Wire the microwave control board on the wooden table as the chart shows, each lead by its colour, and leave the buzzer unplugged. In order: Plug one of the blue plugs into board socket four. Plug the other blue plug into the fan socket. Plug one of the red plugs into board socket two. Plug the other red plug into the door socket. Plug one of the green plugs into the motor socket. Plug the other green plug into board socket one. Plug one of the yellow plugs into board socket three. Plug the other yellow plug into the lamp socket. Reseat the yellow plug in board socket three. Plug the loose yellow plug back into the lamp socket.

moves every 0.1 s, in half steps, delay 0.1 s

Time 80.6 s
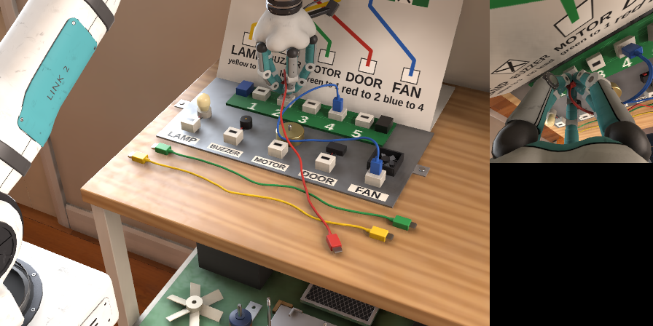C539 R510680529501600502460502408007t500489648i514497649m506510647r494510647l485496650e459581447

R497520495
R497520495
hold
hold
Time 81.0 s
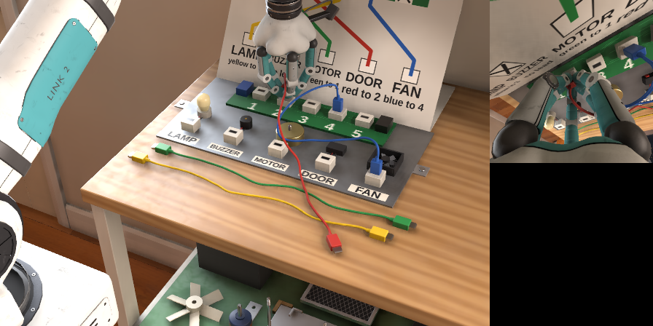C539 R511682529501600502460503408007t500489648i514497649m507510647r494510647l485496649e459582447

R498502496
R501494497
R501492497
hold
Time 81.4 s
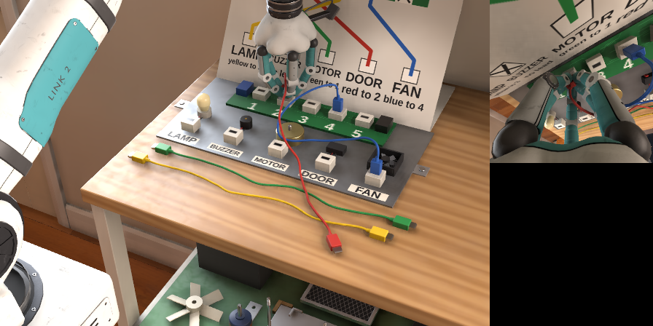C539 R511682529501600502460502408008t500489648i514497649m507511647r494510647l485496650e459582447

hold
Rt500504496i506495500m503505500r497505500l494497500
Rt500491499i505494500m504506500r496506500l494496500
Ri505493500l494496500
